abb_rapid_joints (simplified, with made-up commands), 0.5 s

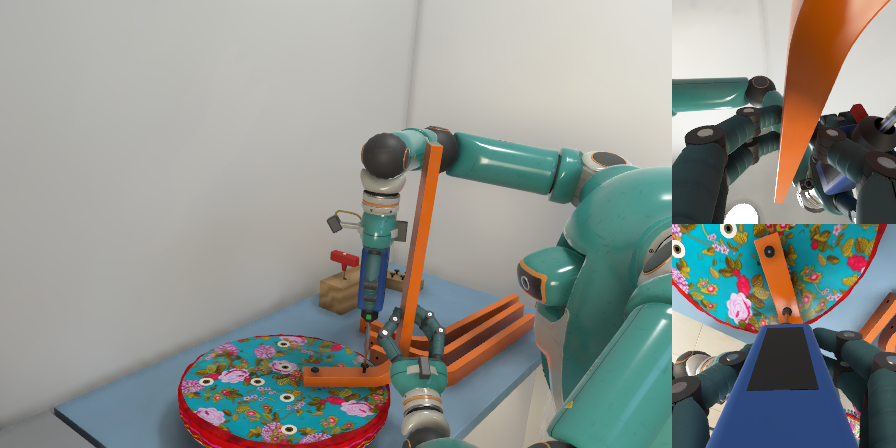R joints 104 27 -68 86 -85 95 -10, 434 56 243, 0 2 -100, 2 -100 -2, 35, tips 0 -25 145, 12 28 146, -12 28 146. L joints 46 56 -78 106 -139 -57 98, 365 39 209, 19 -84 50, 97 24 3, 13, tips 0 22 145, 12 -7 146, -12 -8 145. Torso joints 475. Base. Camera 364 1021 663, 13 -95 -30, -98 -16 7
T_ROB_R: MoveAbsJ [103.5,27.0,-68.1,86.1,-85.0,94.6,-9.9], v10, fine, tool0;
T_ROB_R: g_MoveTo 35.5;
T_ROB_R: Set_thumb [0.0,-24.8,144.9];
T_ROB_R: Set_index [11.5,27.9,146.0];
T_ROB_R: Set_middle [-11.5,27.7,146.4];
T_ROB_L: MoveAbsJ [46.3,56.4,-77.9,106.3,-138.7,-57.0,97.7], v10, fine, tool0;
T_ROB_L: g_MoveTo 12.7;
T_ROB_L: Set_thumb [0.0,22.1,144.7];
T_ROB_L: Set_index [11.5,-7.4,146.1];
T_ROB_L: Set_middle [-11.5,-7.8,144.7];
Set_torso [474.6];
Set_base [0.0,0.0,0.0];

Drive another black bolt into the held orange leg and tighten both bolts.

T_ROB_R: MoveAbsJ [102.8,26.9,-68.7,86.5,-85.9,93.7,-9.7], v20, fine, tool0;
T_ROB_R: g_MoveTo 20.5;
T_ROB_R: Set_thumb [0.0,3.8,132.2];
T_ROB_R: Set_index [11.5,4.9,138.7];
T_ROB_R: Set_middle [-11.5,3.6,138.9];
T_ROB_L: MoveAbsJ [46.6,56.4,-77.8,106.3,-138.8,-57.0,97.9], v10, fine, tool0;
T_ROB_L: g_MoveTo 0.0;
T_ROB_L: Set_thumb [0.0,-3.2,134.4];
T_ROB_L: Set_index [11.5,12.6,136.1];
T_ROB_L: Set_middle [-11.5,15.9,129.9];
Set_torso [473.8];
Set_base [0.1,0.0,0.0];
